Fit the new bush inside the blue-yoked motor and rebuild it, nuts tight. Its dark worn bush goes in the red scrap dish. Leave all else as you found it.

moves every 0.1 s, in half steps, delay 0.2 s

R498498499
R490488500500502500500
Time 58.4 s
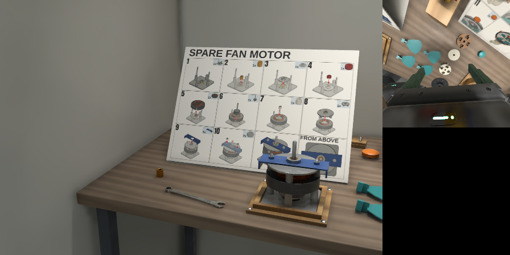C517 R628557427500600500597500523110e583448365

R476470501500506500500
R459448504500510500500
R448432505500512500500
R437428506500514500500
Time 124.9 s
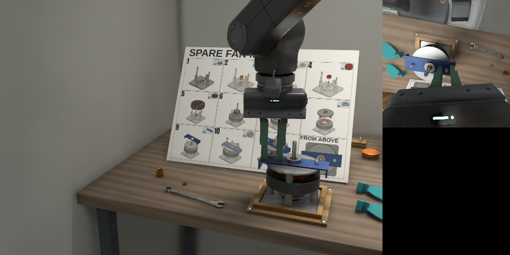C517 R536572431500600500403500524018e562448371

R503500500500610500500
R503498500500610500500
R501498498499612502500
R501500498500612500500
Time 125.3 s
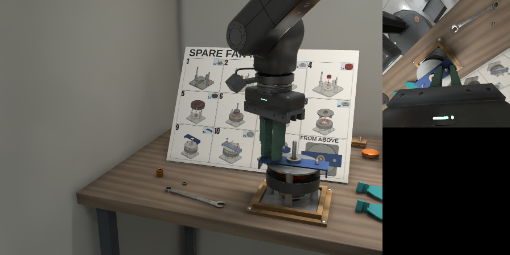C517 R536572431500600500453500588018e561448371

R501500498500610500500
R501500498500610500500
R503498500500610500500
R503498500500610500500
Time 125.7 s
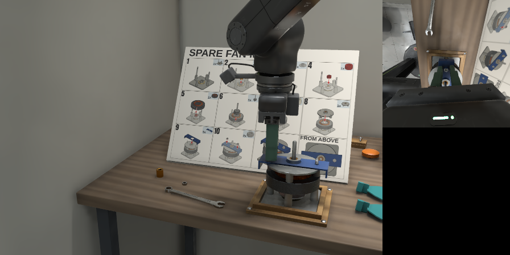C517 R536572431500600500524500597018e562448371

R501500498500610500500
R501500498500610500500
R501498498500610500500
R501498498500610500500
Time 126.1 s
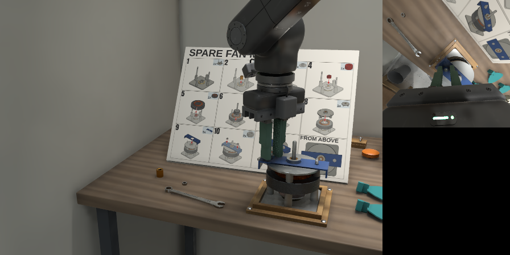C517 R536572431500600500592500538018e562448371

R501500498502610501500
R501500498502610501500
R501498498500610500500
R502498501499610502500
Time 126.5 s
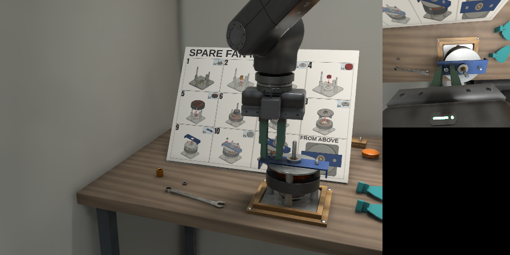C517 R536572431500600500594500467018e562448371

R502500501500608500500
R501500498500600500500
R501500498500586500500
R501498498500552500500
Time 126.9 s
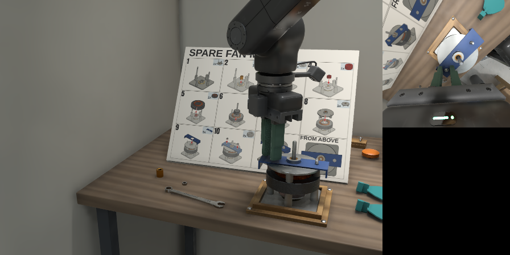C517 R536572431500600500539500408018e561448371

hold
hold
R503500500502500501482
hold
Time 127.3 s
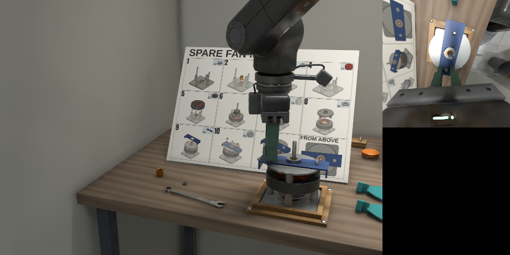C517 R536572431500600500489500401018e561448371

hold
hold
hold
hold
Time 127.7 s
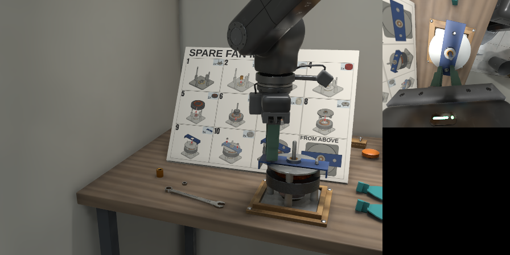C517 R536572431500600500489500401016e562448371

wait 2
R501498498500464500500
R501498498500426500500
R501498498500404500500
R501498498500394500500
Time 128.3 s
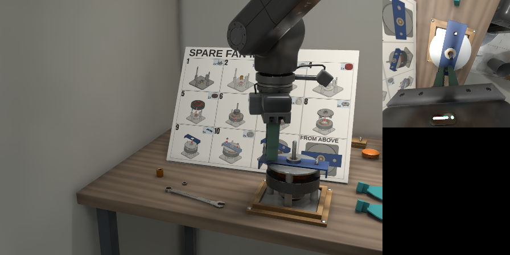C517 R536572431500600500492500400009e562448371

R501498498500390500500
R501498498500390500500
R501498498500390500500
R501498498500390500500
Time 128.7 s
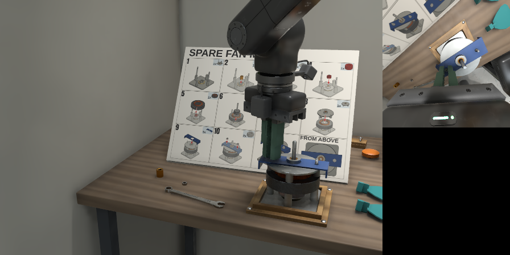C517 R536572431500600500562500421009e562448371

R501498498500390500500
R501498498500390500500
R501498498500390500500
R501498498500390500500
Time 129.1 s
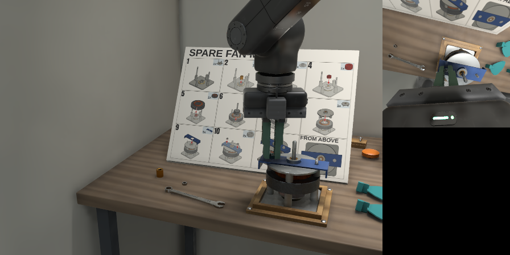C517 R536572431500600500600500503009e562448371

R501498498500390500500
R501498498502390501500
R501498498502390501500
R501498498500390500500
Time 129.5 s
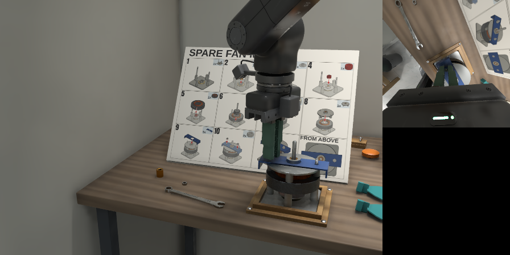C517 R536572431500600500565500576009e562448371

R501498498500390500500
R501498498500390500500
R501498498500390500500
R501498498500388500500
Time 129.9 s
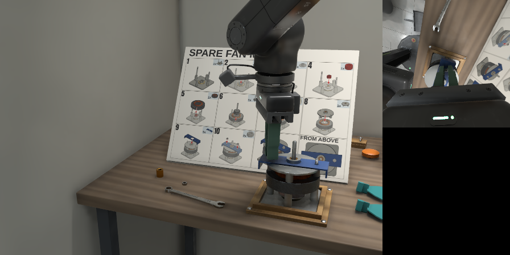C517 R536572431500600500488500599009e562448371

R501498498500388500500
R501498498500390500500
R501498498500390500500
R501498498500392500500
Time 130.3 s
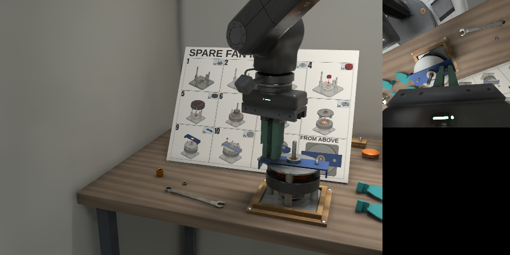C517 R536572431500600500418500557009e562448371

R501498498500400500500
R501498498500416500510
R501498498500450500509
R501498498500482500500
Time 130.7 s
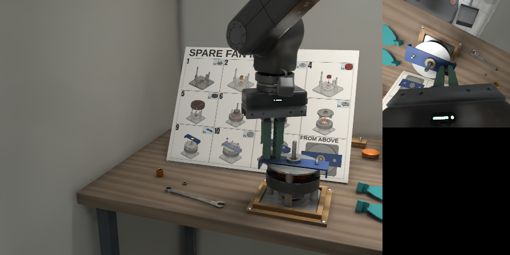C517 R536572431500600500402500481009e562448371

hold
R503500500500506500500
R503500500500536500500
R501500498500570500500
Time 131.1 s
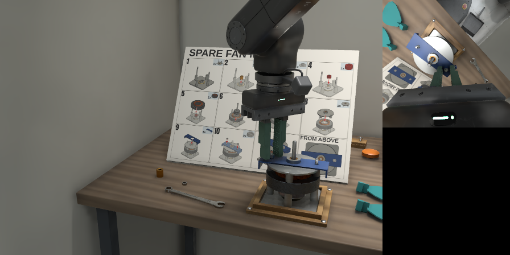C517 R536572431501600500409500459019e562447371

R501498498500594500500
R501498498500606500500
R503500500502610501500
R501500498500610500500
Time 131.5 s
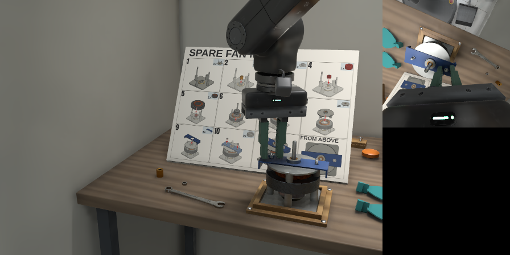C517 R536572431501600500400501504018e562448371

R501498498500610500500
R500498500500610500500
R503500500500610500500
R503500500500610500500
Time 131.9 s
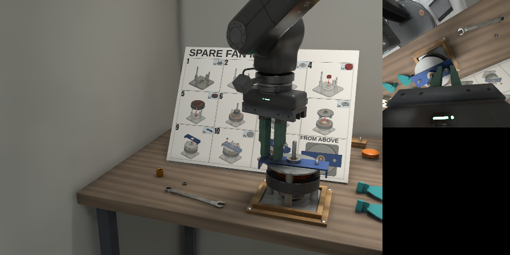C517 R536572431500600500436500577018e562447371

R501500498500610500500
R501498498500610500500
R501498498500610500500
R501498498500610500500
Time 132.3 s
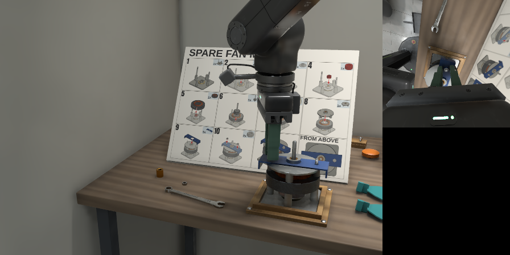C517 R536572431500600500513500599018e562448371

R501500498500610500500
R503500500500612500500
R503500500500612500500
R501498498502610501500
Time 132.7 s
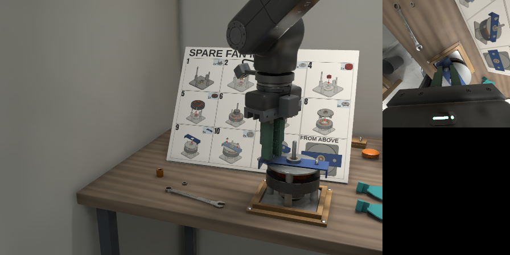C517 R536572431500600500576500565018e562447371

R501498498502610501500
R501500498499610502500
R500500500499610502500
R500498500500610500500
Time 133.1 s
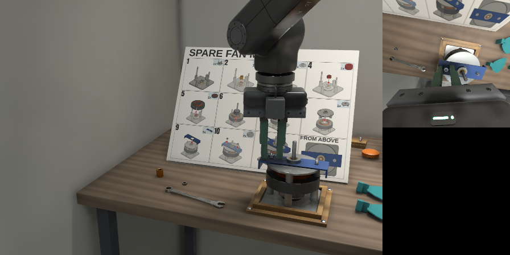C517 R536572431500600500597500477018e562447371

R501498498500610500500
R503500500500608500500
R503500500500600500500
R501500498500584500500
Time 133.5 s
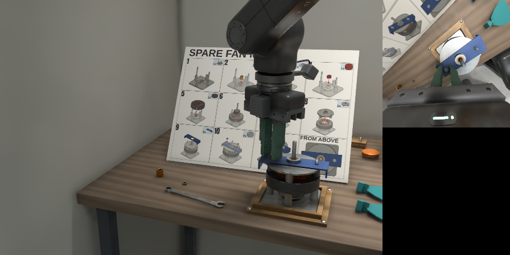C517 R536572431500600500548500412018e562447371

R501498498500550500500
R501498498500518500500
hold
R501500498500500500482
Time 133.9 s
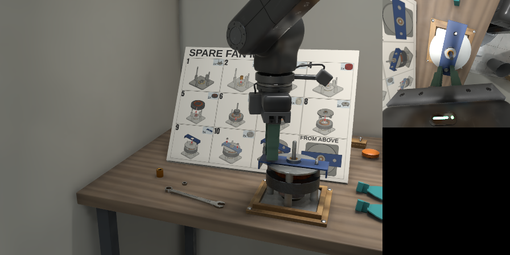C517 R536572431500600500491500400018e562448371

hold
hold
hold
hold
hold
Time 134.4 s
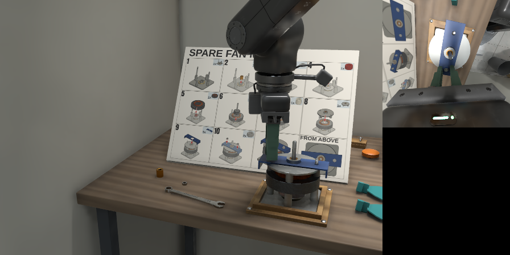C517 R536572431500600500489500401018e562448371

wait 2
R503498500502474501500
R503498500502446501500
R503498500500420500500
R503498500500400500500
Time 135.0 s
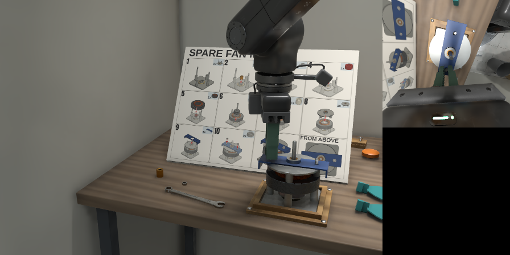C517 R536572431500600500497500400009e562447371

R503498500500392500500
R503498500500390500500
R503498500500390500500
R503498500500390500500
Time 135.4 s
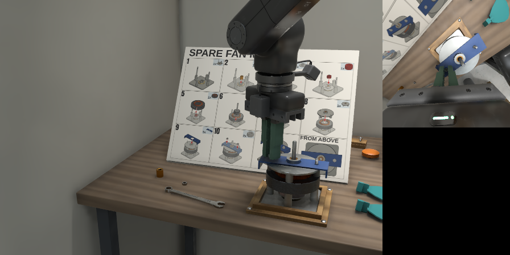C517 R536572431500600500553500415009e562447371

R503498500500390500500
R503498500500390500500
R503498500500390500500
R503498500500390500500
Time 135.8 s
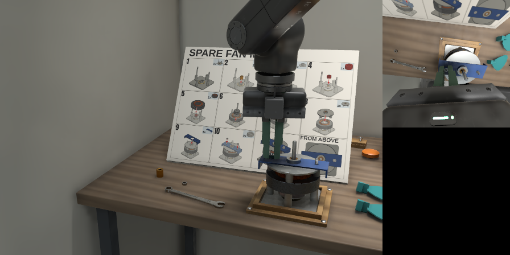C517 R536572431500600500598500482009e562447371

R502498501500388500500
R500498500500388500500
R500498500502390501500
R501498498502390501500
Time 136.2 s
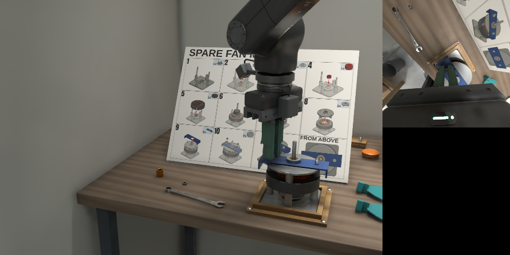C517 R536572431500600500572500569009e562448371

R501498498500390500500
R501498498500390500500
R501498498500390500500
R501498498500390500500
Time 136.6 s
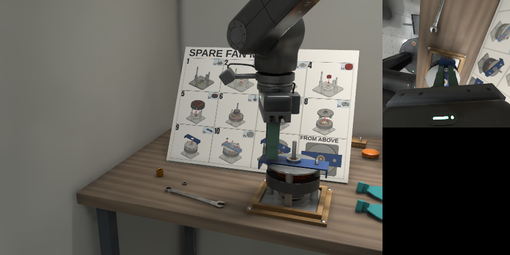C517 R536572431500600500497500600009e562447371

R501498498500390500500
R501498498500390500500
R501498498500390500500
R501498498500392500500
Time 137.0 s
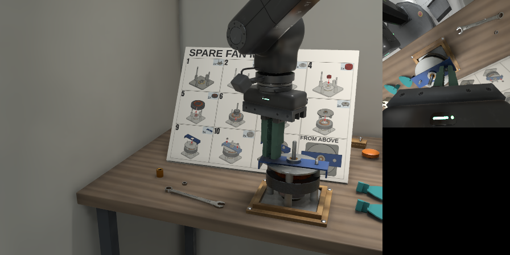C517 R536572431500600500424500565009e562447371

R501498498500410500500
R501498498500434500500
R503496500500464500500
R503494500
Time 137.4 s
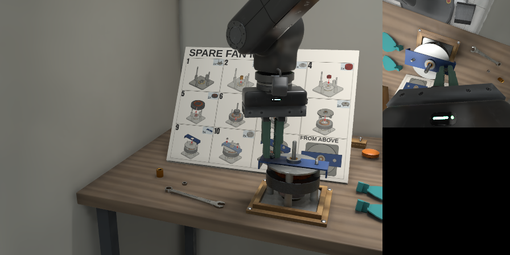C517 R536572431501600500400501494009e562447371

hold
R501498498
hold
hold
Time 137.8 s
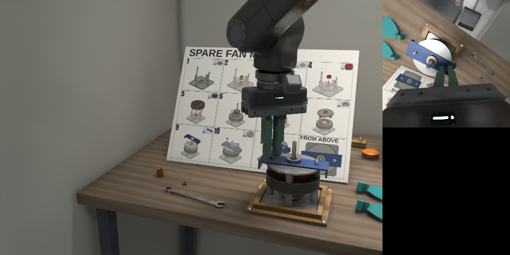C517 R536571431501600500402501478009e562447371

R501476498
R498458499499504502500
R488462503499516502500
R474482510500528500500
R452504516500540500500
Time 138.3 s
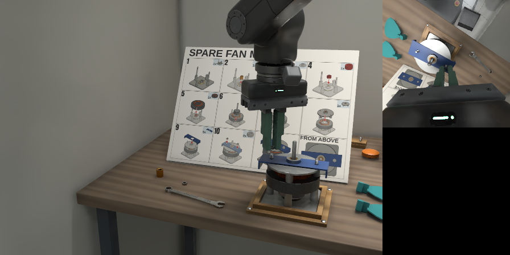C517 R536567431500600500402500480009e564446368

R434520519500550500500
R419534525500556500500
R411542529500560500500
R408544530502560501500
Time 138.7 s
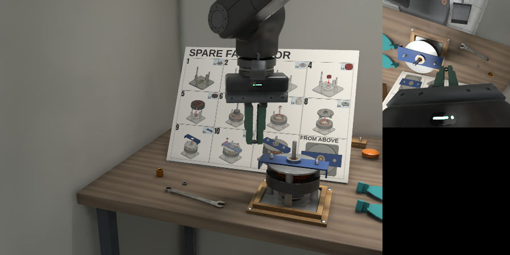C517 R526567434500600500400500508009e559448371

R408542530502560501500
R408542530502560501500
R408544530500560503500
R409544528500562503500
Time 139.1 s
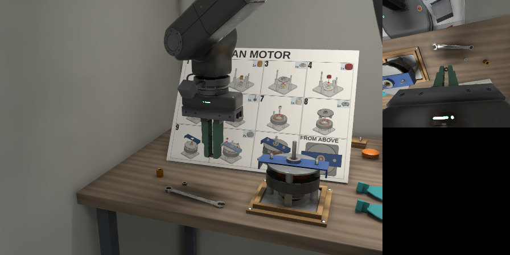C517 R506576440501600500414501551009e543456382

R413546526502564501500
R430548521502554501500
R453546514500542500500
R479536507499526502500
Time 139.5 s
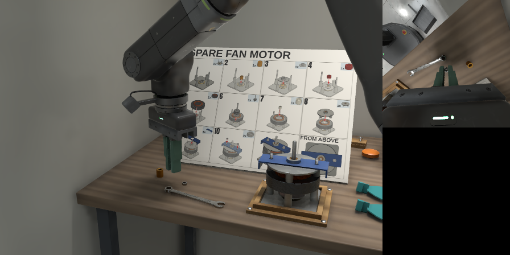C517 R485586446501600500447500585009e528468390

R496526502
R503512500502502501500
R501502498502500501510
R501502498500500500509
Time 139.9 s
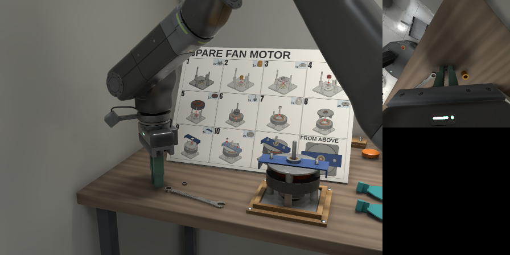C517 R479594448500600499465501594009e522474394

hold
hold
hold
hold
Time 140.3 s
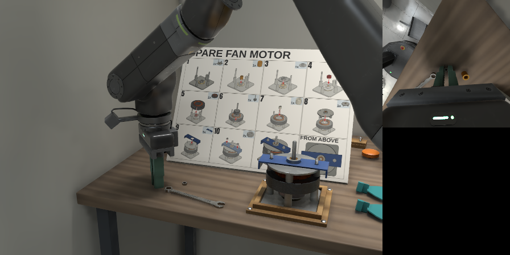C517 R479595448500600500466500594011e522474394

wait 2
R501480498
R505458497500500500540
R518444494500506500540
R537442488500514500540
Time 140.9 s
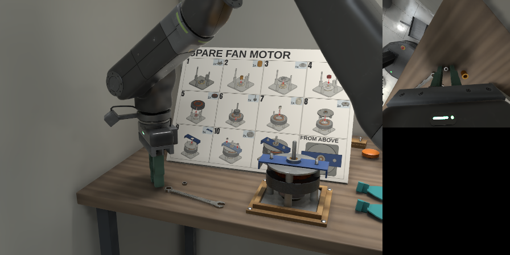C517 R479594448500600500466500594018e522474393

R559444480500522500540
R579450473500526500540
R589456471500528500540
R590458469500526500532
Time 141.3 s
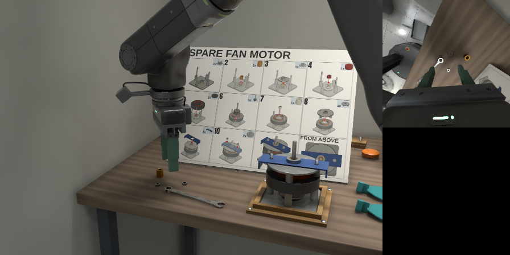C517 R486582446500600500475500597058e531465388

R590458469500524500500
R590458469498524499500
R589458471498526499500
R589458471498526499500
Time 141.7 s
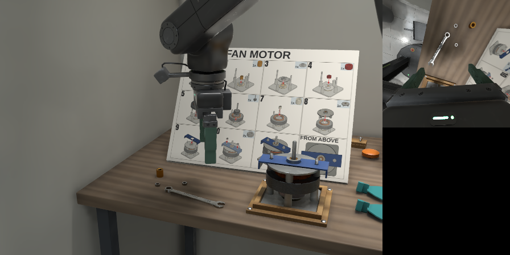C517 R508571439499600500497500600110e545455380

R590458469498526499500
R590458469500524500500
R589458471501524498500
R583464471500526497500
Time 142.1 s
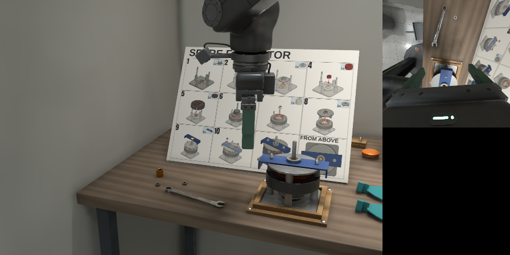C517 R527562433499600500517500599110e560447370

R569482477498524499500
R552504482500520500500
R527532491500512500500
R510554497
